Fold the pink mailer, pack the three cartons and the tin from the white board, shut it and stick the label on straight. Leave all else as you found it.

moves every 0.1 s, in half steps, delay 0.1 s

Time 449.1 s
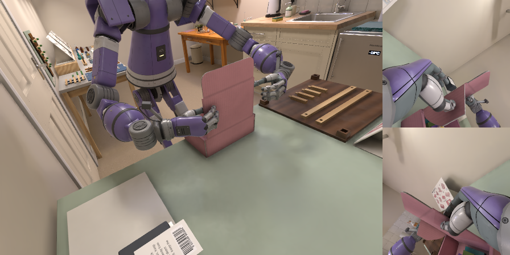C533 R506575383567500575575500433002t513533623i518550624m505551624r488551620e407568418 L551576413406500467467500594043t515482624i521424625m504424625r487423621e556554513

L464500496
L465500489
L467500483
L469500478
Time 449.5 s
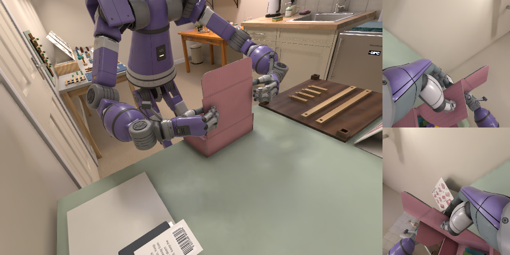C533 R506575383567500575575500433002t513533623i518550624m505551624r488551620e407568418 L544576412406500467467500594045t515483624i521424625m504424625r487423621e555556515

Rr500498499 L473500477
L484500483
L492500492t500499500
hold
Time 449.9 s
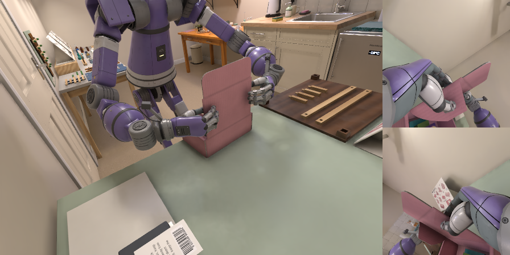C533 R506575383567500575575500433002t513533623i518550624m505551624r488550620e407568418 L539577408405500467467500595046t515484624i521424625m504424625r487423621e554557513

Lt500498500
Lt500499500i500502500m500503500r500503500
L499498498i500505500m500505500r500505500
L498498496t500499500m500505500r500505500
L498496494t500499500i500505500m500505500r500505500
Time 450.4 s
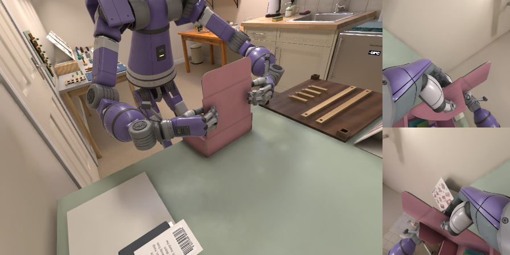C533 R506575383567500575575500433002t513533623i518550624m505551624r487550620e407568418 L539576408406500467467500594043t515484624i521426625m504426625r487425621e554557513

Lt500499500i500505500m500505500r500505500
L498496496m500505500r500505500
L498496494t501499500i500505500m500505500r500505500
L498496494i500505500m500505500r500505500
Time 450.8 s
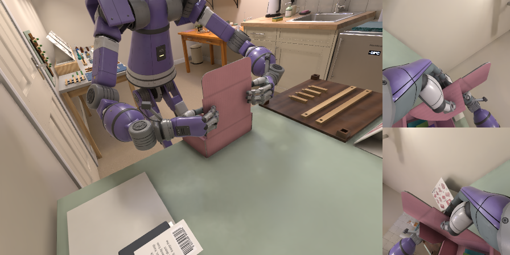C533 R506575383567500575575500433002t513533623i518550624m505551624r487550620e407568418 L539576407406500467467500594038t514485624i521432625m504432625r487432621e554556513

L498496496i500505500m500505500r500505500
L498496496i500505500m500505500r500505500
L498496496i500505500m500505500r500505500
Li500505500m500505500r500505500
